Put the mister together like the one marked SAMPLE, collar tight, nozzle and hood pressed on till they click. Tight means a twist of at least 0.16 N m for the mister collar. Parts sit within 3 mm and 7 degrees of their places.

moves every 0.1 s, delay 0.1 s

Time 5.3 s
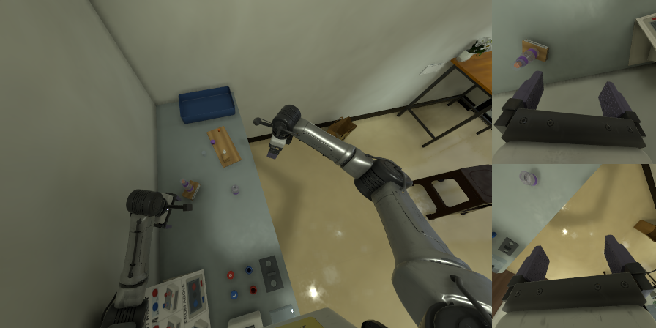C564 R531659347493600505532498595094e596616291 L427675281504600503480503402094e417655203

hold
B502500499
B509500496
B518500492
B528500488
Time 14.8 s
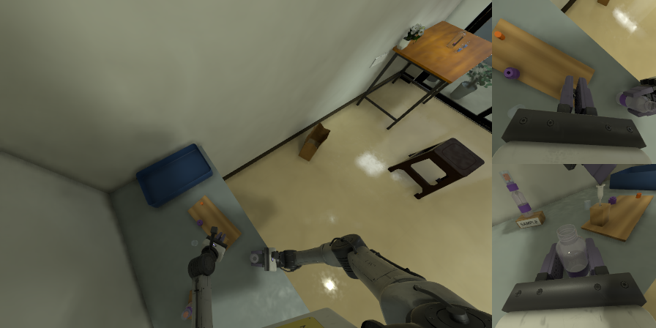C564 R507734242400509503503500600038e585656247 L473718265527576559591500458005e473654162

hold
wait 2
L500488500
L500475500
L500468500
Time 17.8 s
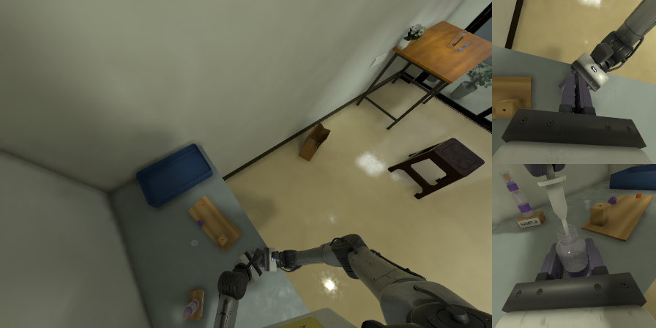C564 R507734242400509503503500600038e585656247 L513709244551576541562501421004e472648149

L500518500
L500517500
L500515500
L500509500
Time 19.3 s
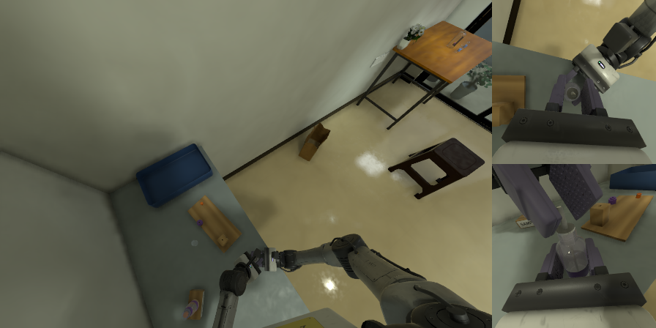C564 R507734242400509503503500600038e586656247 L513718244551576541562500421028e470651153

L500484500499500501500
L497472502498500502518
L483476510496499504500
L466489518493499507500e495507513
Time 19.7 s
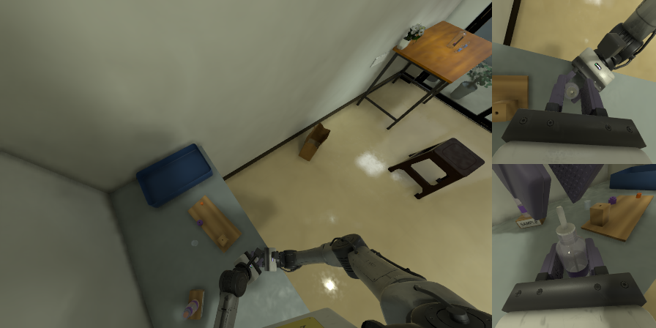C564 R507734242400509503503500600038e586656247 L512712244550577540562500421028e472649151

L456502524492499509500e488514524
L453511526492499510500e485516529
L453515525492498510500e484516532
L452516525491498509500
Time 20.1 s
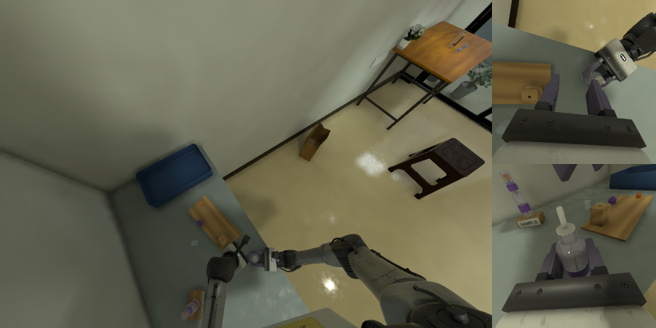C564 R507734242400509503503500600038e586656247 L496712253540586532563499422046e468654159

L452516526491498509500
L453515526492499510500
L452515525492499510500
L452515525492498510500
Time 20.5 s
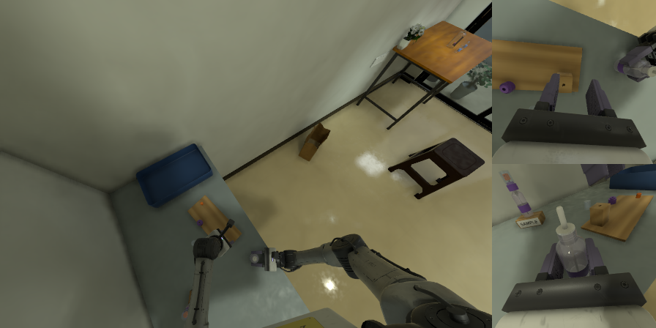C564 R507734242400509503503500600038e586656247 L476718264527594521565498424046e461659173

L452515525492498510500e477505538
L453516525492498510500e476503540
L452518525492498510500e477501541
L455519524492498510500e480500541
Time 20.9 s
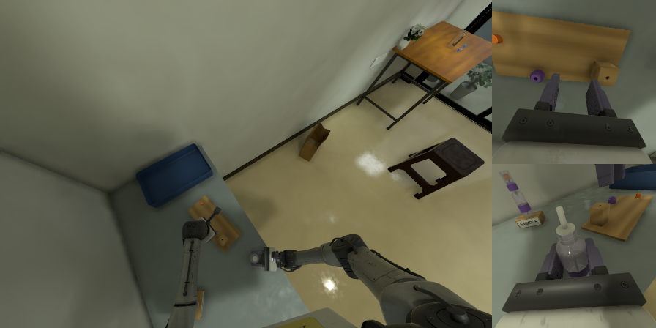C564 R507734242400509503503500600038e585656247 L456725274513599510567499426046e452662189

L463518519493499509500
L473515514495499506500
L486509507
hold
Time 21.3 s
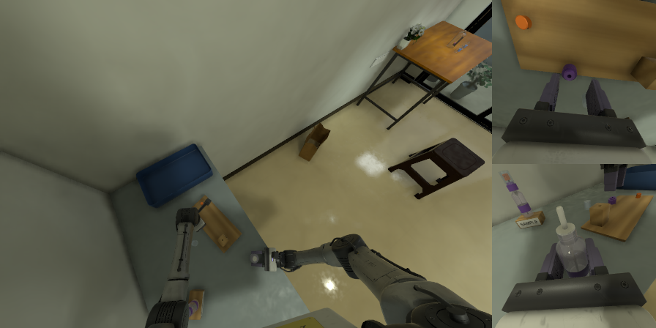C564 R507734242400509503503500600038e586656247 L440733282501600500569499428046e445661205

L500500499500500501500
hold
hold
L501512500
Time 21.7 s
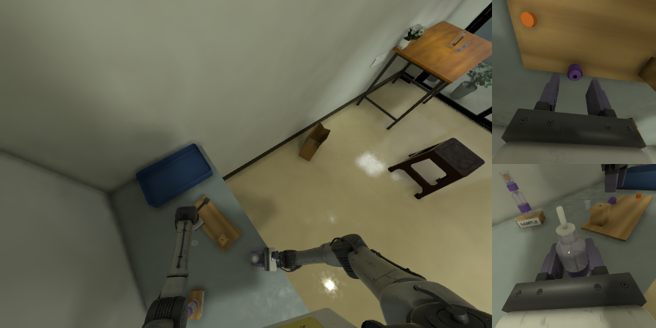C564 R507734242400509503503500600038e586656247 L438733283500600500569500428046e444661206

L501524500
L501525500
L500518500
L500510500
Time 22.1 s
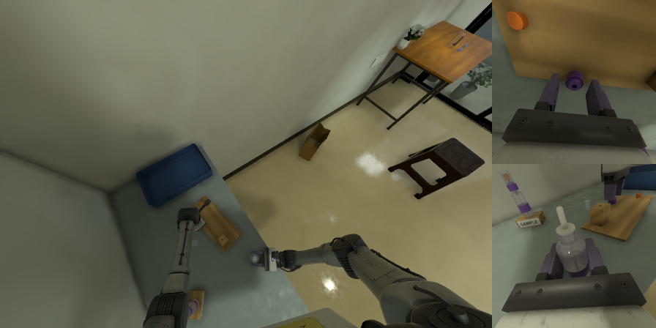C564 R507734242400509503503500600038e586656247 L439741283500600500569500428046e445660209

hold
hold
L500499500500500500494
hold
hold
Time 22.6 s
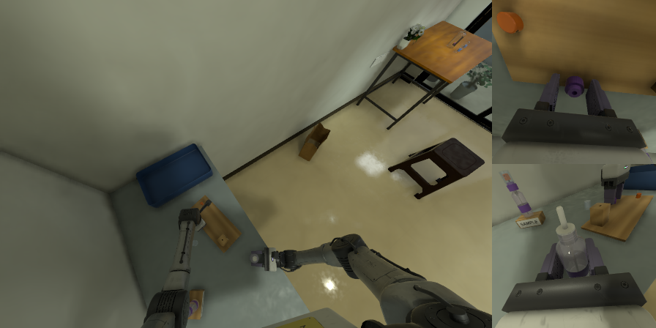C564 R507734242400509503503500600038e586656247 L439743283500600500569500428046e445660210

hold
L500500500500500500494
L500500500500500500494
L500500500500500500494
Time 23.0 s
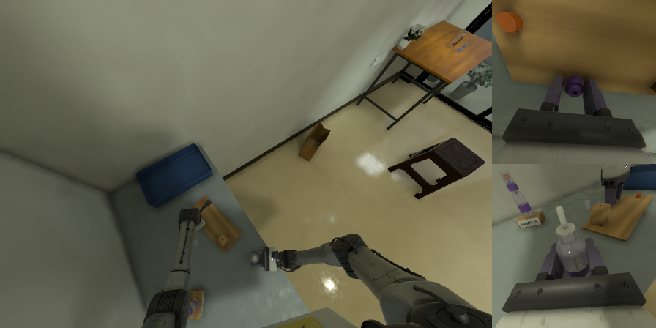C564 R507734242400509503503500600038e586656247 L439743283500600500569500428034e445660210

L500500500500500500494
L500500500500500500494
hold
hold
L500500500500500500494
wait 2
L501486499
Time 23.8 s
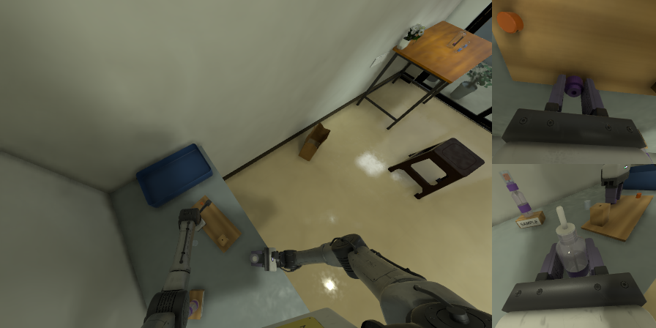C564 R507734242400509503503500600038e586656247 L439743283500600500569500428029e445660210

L505472497
L515465491500499500500e506503476
L527467485e512503472
L537474479500498500500e519502471
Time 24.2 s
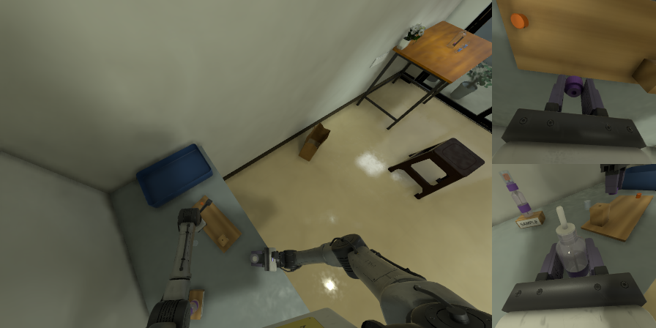C564 R507734242400509503503500600038e586656247 L443732281500600500570501428029e446661204

L542481476
L544484474500498500500
L545484474
L545485475499498500500
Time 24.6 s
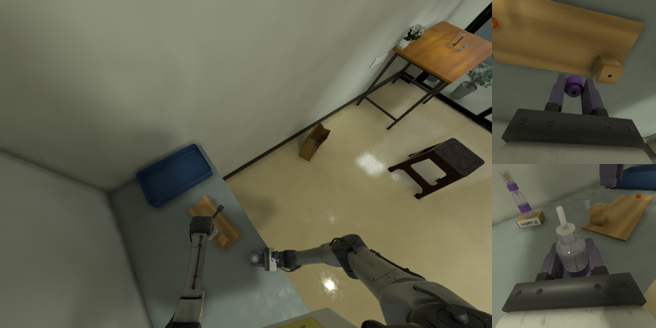C564 R507734242400509503503500600038e585656247 L460723271500600501572501430029e456662192

L544485475499498500500e525496476
L544485475500498500500
L543485475500498500500
L544484475e523491478
